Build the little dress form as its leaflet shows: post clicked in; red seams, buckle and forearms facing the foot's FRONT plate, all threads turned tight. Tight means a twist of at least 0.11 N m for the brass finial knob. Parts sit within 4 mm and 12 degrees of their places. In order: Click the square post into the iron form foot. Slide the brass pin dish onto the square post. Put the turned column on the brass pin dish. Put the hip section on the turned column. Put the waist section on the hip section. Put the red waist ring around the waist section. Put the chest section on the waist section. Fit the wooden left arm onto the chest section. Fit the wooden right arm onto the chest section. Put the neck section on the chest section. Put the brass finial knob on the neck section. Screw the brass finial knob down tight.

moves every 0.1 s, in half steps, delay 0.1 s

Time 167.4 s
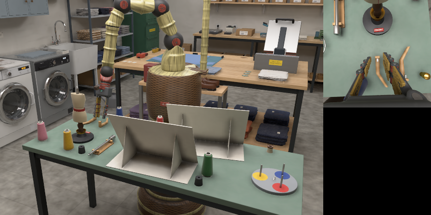C521 R400684696486594469409500541040e438518726

R496542495
R499540497
R499532497
R501516498
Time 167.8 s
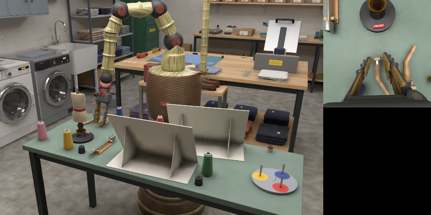C521 R399694695486594469409500541040e435528724

hold
hold
R502496501499500502469
hold
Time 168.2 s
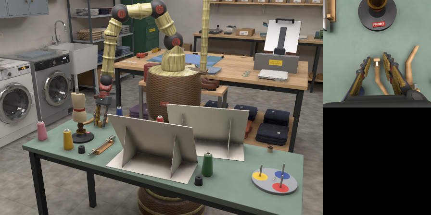C521 R399696695486594469409500541040e435530724

hold
hold
hold
hold
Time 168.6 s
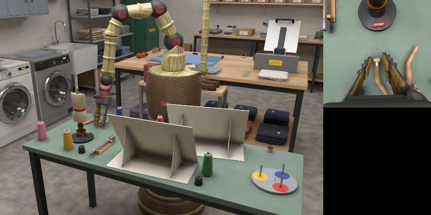C521 R398696695486594469409500541032e436530724

hold
hold
hold
hold
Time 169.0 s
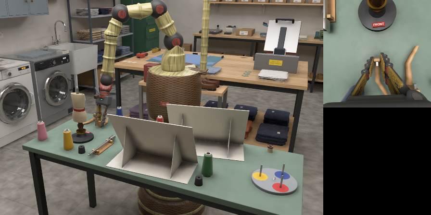C521 R398697695486594469409500541020e436531724

hold
hold
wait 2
R504478500500498500500
R506462501500496500500
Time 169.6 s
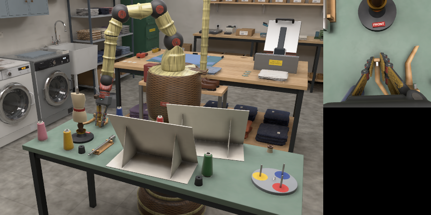C521 R399696695486594469409500541019e436531724

R511466502502484501500
R518484502500472500500
R519496500500466500500
R518498502500464500500
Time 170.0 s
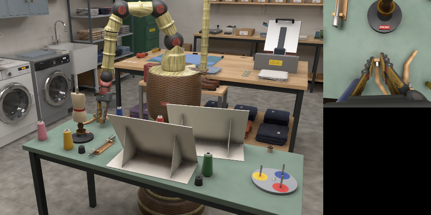C521 R401691695490594467404499527019e436525725

R522498502501462498500
R522498502501464498500
R520502503500468500500
R515506502498474499500
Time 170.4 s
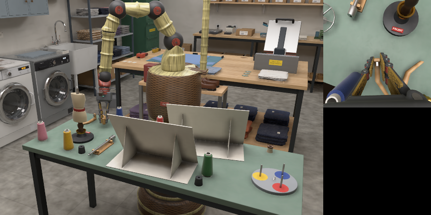C521 R405692695500594467400499500019e432525725

R511510502498484499500
R506518501
R502518501
R502514501
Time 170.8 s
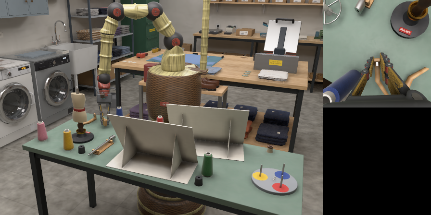C521 R406695695504594466401500490019e429528725

hold
R502498501500500500521
hold
hold
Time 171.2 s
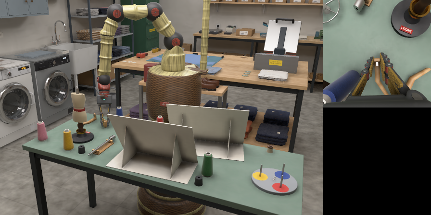C521 R406697695504594466401500490019e428530725

hold
hold
hold
hold
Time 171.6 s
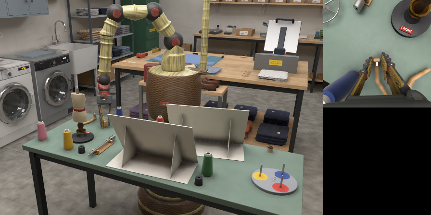C521 R406697695504594466401500490031e428530725

hold
hold
hold
R502476504
R502450508
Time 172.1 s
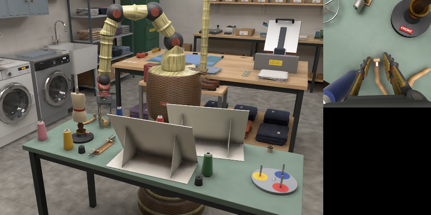C521 R406696695504594466401500490041e428530725

R502428508501500503500
R505420508504500505500
R504424500514500511500
R501432494522500521500
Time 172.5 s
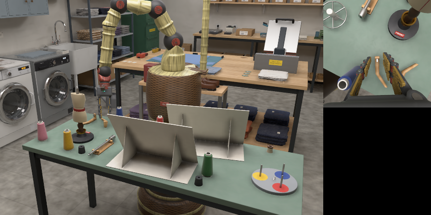C521 R406681697500595469401497490041e434517726

R504442486527500526500
R506450487528500524500
R505466489526500516500
R501480491521500508500
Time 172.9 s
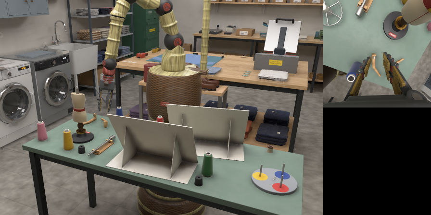C521 R406669694483598487402482488041e448504718

R500488493520500505500
R502492492523500505500
R506504490527502505500
R510516487534502502500
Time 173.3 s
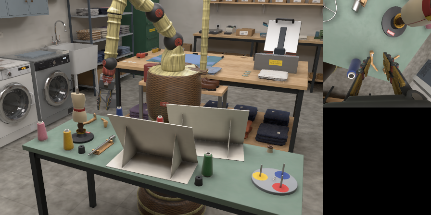C521 R405667692479598503403480486041e445498706

R512528488535500496500
R510538487531500488500
R507546488528500484500
R505550489527500486500
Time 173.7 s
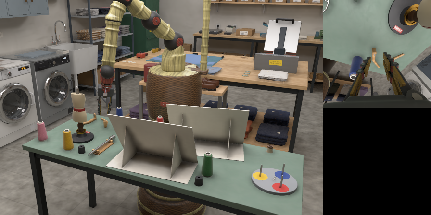C521 R407674689485595527402489482041e444506691

R507540493521500489500
R506526494513500494500
R504510498507500497500
R503500502
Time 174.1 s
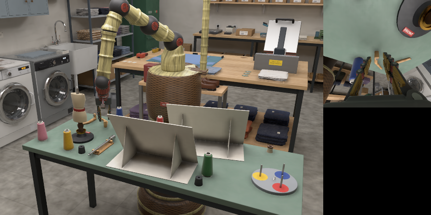C521 R408682687492591541402499482041e440519682

hold
R502496501
hold
hold
hold
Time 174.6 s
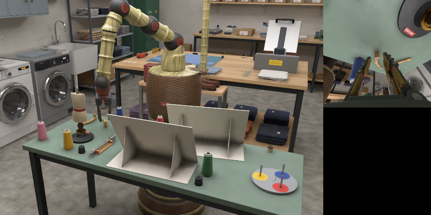C521 R408682687492591541402500482041e440520681

hold
R501514505
R501534510
R501546514498500499500
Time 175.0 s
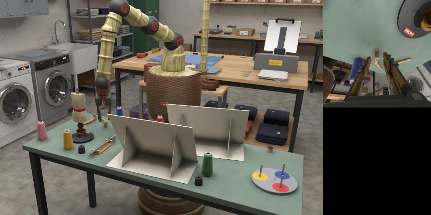C521 R408684687492591541402500482041e440521681

R501548514
R500544512
R501534510
R503518507
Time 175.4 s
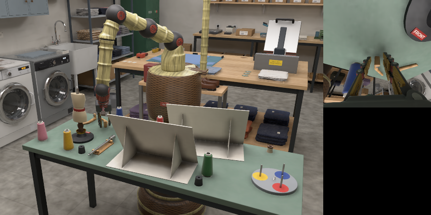C521 R407695690493591540402501482041e435530680

hold
hold
R502498501498498499469
R502500501
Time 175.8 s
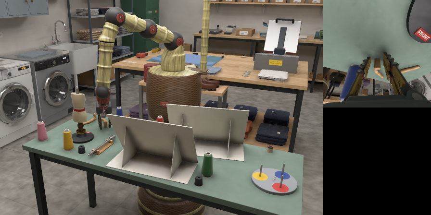C521 R408697690492591540402500482041e434532680

R503500499500500500500
hold
hold
hold
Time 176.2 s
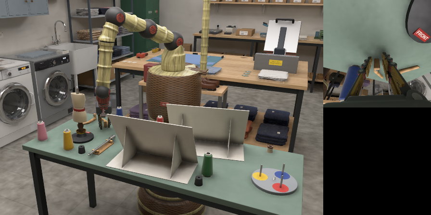C521 R407697690492592540402499482031e434532680

hold
hold
hold
hold
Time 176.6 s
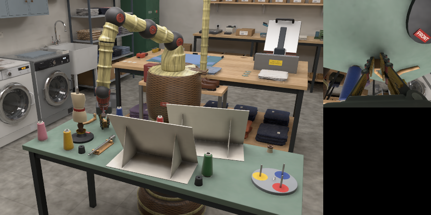C521 R407697690492592540402500481019e434532680

hold
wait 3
R502478504
R502454504
R502430501
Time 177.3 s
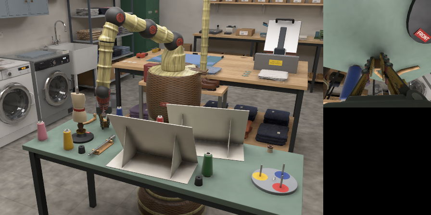C521 R408696690493591540402500481019e434531680

R504418500
R501406498502502501500
R495402497502504504500
R489410491502514513500
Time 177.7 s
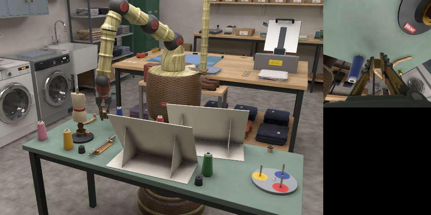C521 R407679690492592539402499482019e440516685

R484422488502524520500
R481426486503528525500
R479428485503526525500
R479430485500526526500
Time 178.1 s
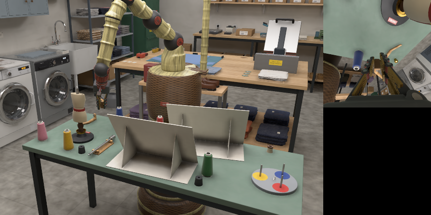C521 R404662687486590542401486497019e448504688

R479432485498526527500
R479436485498524527500
R481440486498524527500
R479442485497524528500
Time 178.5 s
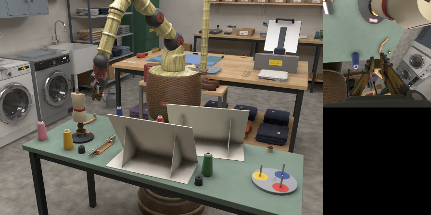C521 R399647684477586544407467516019e455497690

R479446485497524528500
R481448486494522529500
R483450485492522528500
R483452485492522528500
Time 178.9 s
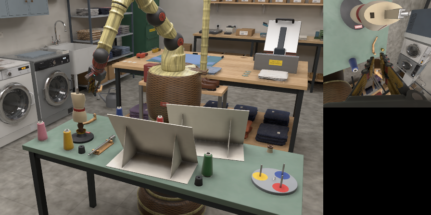C521 R394636680467582546420449533019e460492691

R481454486492522528500
R481458486491520530500
R482460484488520530500
R483462485487518529500
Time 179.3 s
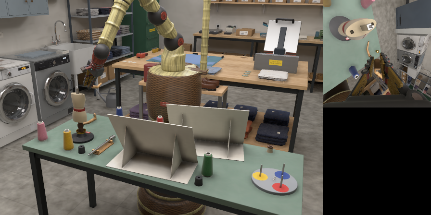C521 R389626676457577547440437549019e463490691

R483464485488518528500
R482466487487518529500
R483468485487518529500
R485472486485516528500
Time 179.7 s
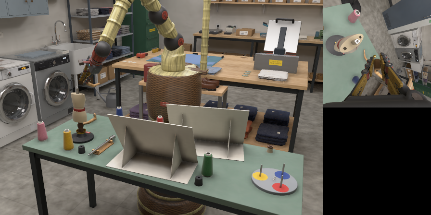C521 R385619673448571547462432562019e466488691

R485474486482516529500
R484474488482516529500
R482476487482516529500
R483480485482514529500
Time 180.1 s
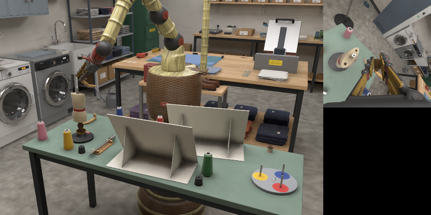C521 R381614669439565545486435574019e467488690

R485480486481512528500
R486482484479512527500
R485482486479512527500
R485486486479512527500
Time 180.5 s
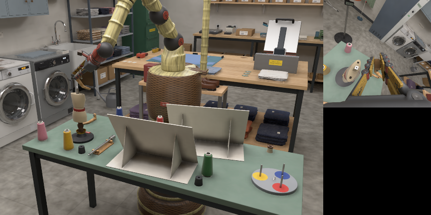C521 R376610666430558543507446584019e468489688

R485486486478512529500
R485488486476510528500
R487492487475508525500
R488494488475508525500
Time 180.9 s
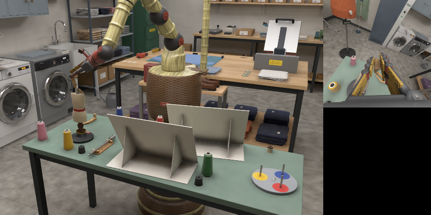C521 R372608662423549540524464590019e467491686

R488498488475508525500
R488510488479508522500
R489522491484506518500
R496536495491502511500
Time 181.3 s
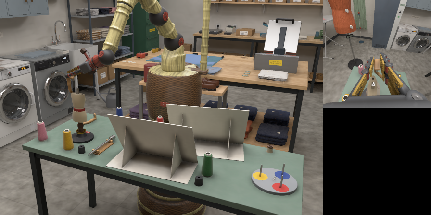C521 R369609659417542537535486593019e465495683

R502542501
R503532502
R503522502
R503516502
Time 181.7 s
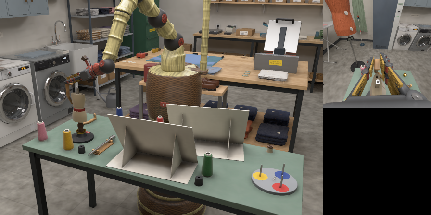C521 R368618658416539536536491593019e462501678

R503514502
R503508502
hold
hold
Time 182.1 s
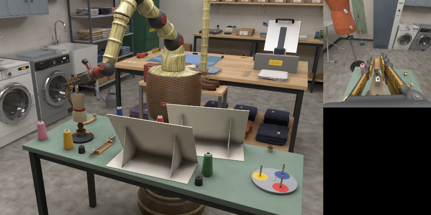C521 R368621659416539536536491593019e461504677

hold
hold
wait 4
R504500500
R507504500
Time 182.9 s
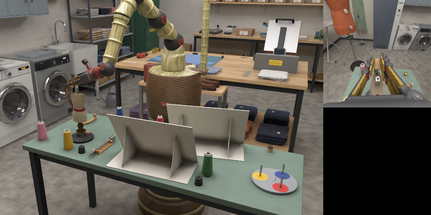C521 R368621659416540536536491593019e461504677

R507506500
R506508501
R503510502
R503508502
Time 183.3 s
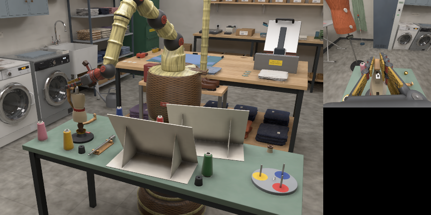C521 R369624658416539536536491593019e460505676

R503506502
R503502502
R503502502
R503502502
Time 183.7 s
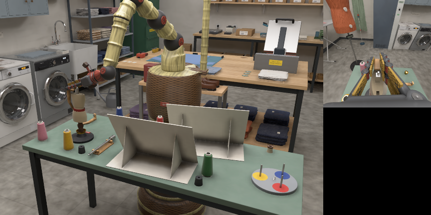C521 R369626658416539536536491593019e460507675

R503502502
R502502501
hold
hold
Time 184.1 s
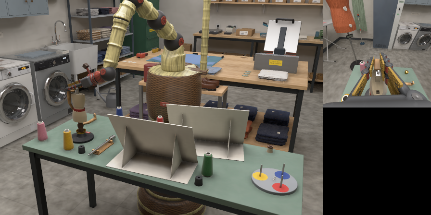C521 R369627658416539536536491593019e459508674

hold
hold
hold
R503494502
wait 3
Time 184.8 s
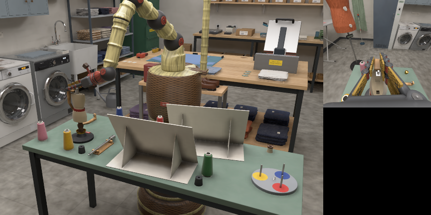C521 R369627658416540536536491593019e459508674

R503500502500498500500
R503502502
R503502502500496500500
R503502502500496500500
R503502502500494500500
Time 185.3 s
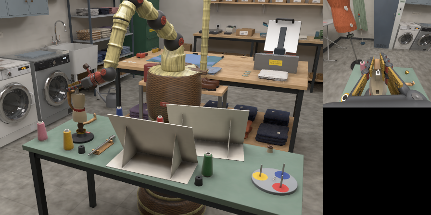C521 R369628658415540535534491594019e459508674

R503502502500490500500
R503498502500488500500
R502496501500490500500
R503496502500494500500
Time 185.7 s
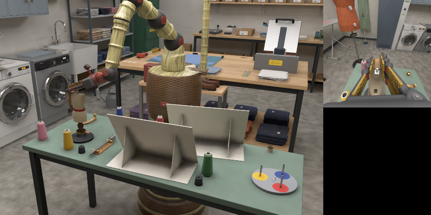C521 R369629658413540529528491596019e459507675

R503496502500498500521
hold
hold
hold
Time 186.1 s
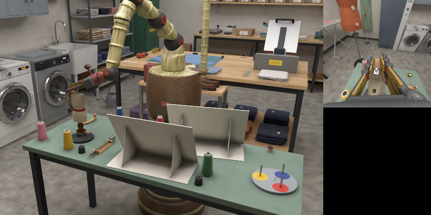C521 R369629658412540527525491596019e459507676

hold
hold
hold
hold
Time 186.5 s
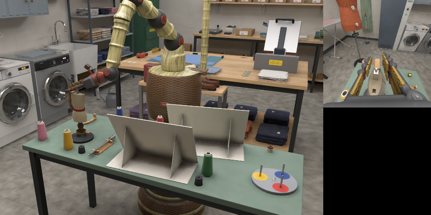C521 R369629658412540527525491596039e459506676

hold
hold
R510476499
R518454497
R523436500504498500500
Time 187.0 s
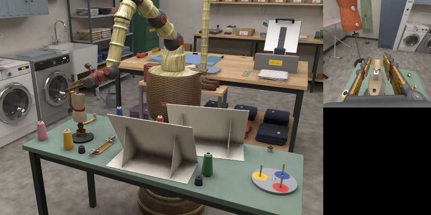C521 R370626658412540527525491596040e460505676

R524436507509494501500
R514452511517490499500
R506472513527486498500
R501482514533484499500
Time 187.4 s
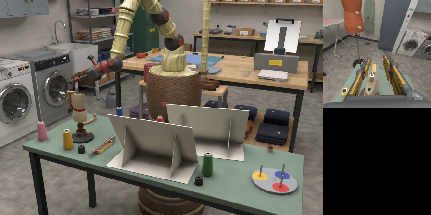C521 R374615659411538525519481596040e466496681

R501484514534482498500
R502482515534482498500
R502482520532482498500
R502484520532482498500
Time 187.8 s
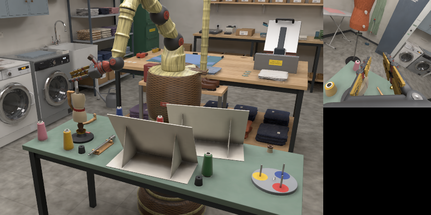C521 R373612662408533522506456590040e466495683

R502484520533482499500
R503484518533482499500
R503486518532484498500
R503486518533484499500
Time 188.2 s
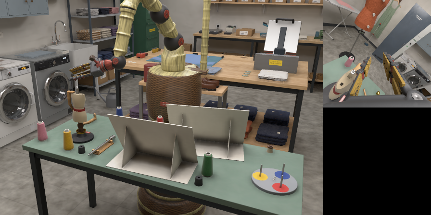C521 R373609666406530517494435576040e466493686

R502486520533484499500
R502488520533486499500
R502488520534486502500
R503488518534484502500
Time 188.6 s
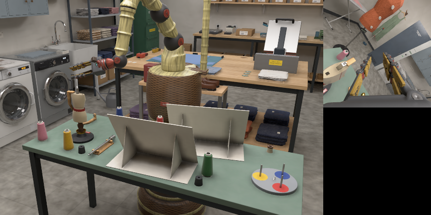C521 R373607670405526514485418556040e465491689

R504490516535484500500
R503490518535486500500
R502490520532486501500
R503490518532486501500
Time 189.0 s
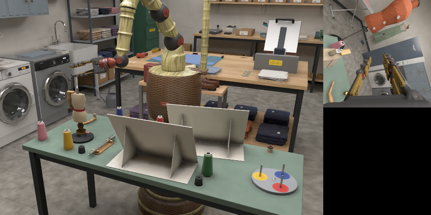C521 R373605674403523509481407530040e464490692

R505492519535486500500
R505492519534486502500
R503494518534486502500
R503494518534486502500
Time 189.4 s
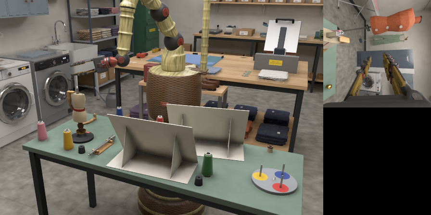C521 R373605677402521504479402503040e462489695

R503492518533486504500
R505494519535486505500
R505496519536488503500
R504496516536488503500
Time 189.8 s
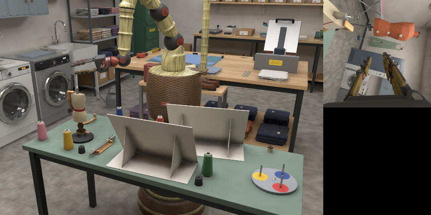C521 R373604681402518499483405475040e460489698

R504496516533486504500
R505498519533486504500
R505498519536486503500
R505500519536488503500
